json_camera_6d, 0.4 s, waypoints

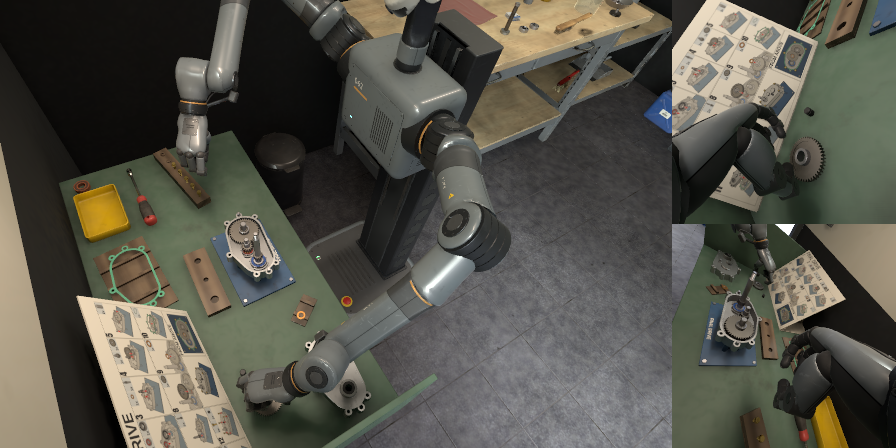R -338 -145 1027, -11 57 82, -7 82 -57, 7, tips 17 30 108, 25 63 109, 6 44 75, -13 40 66. L -155 378 870, -16 73 66, 99 14 9, 23, tips 17 -19 108, 26 -73 109, 6 -44 75, -13 -40 67. Base. Camera 1807, 10 -57 -82
{"right": {"position": [-0.338, -0.145, 1.027], "rotation": [0.992, 0.118, 0.050, -0.068, 0.815, -0.575], "gripper": 0.007, "thumb": [0.017, 0.030, 0.108], "index": [0.025, 0.063, 0.109], "middle": [0.006, 0.044, 0.075], "ring": [-0.013, 0.040, 0.066]}, "left": {"position": [-0.155, 0.378, 0.870], "rotation": [0.024, -0.666, 0.746, 0.986, 0.137, 0.091], "gripper": 0.023, "thumb": [0.017, -0.019, 0.108], "index": [0.026, -0.073, 0.109], "middle": [0.006, -0.044, 0.075], "ring": [-0.013, -0.040, 0.067]}, "base": [0.000, 0.000, 0.000]}

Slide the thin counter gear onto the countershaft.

{"right": {"position": [-0.338, -0.145, 1.027], "rotation": [0.992, 0.118, 0.050, -0.068, 0.815, -0.575], "gripper": 0.007, "thumb": [0.017, 0.030, 0.108], "index": [0.026, 0.063, 0.109], "middle": [0.006, 0.044, 0.075], "ring": [-0.013, 0.040, 0.066]}, "left": {"position": [-0.158, 0.398, 0.900], "rotation": [0.024, -0.665, 0.746, 0.986, 0.138, 0.092], "gripper": 0.023, "thumb": [0.017, -0.019, 0.108], "index": [0.026, -0.074, 0.108], "middle": [0.006, -0.044, 0.075], "ring": [-0.013, -0.040, 0.068]}, "base": [0.000, 0.000, 0.000]}
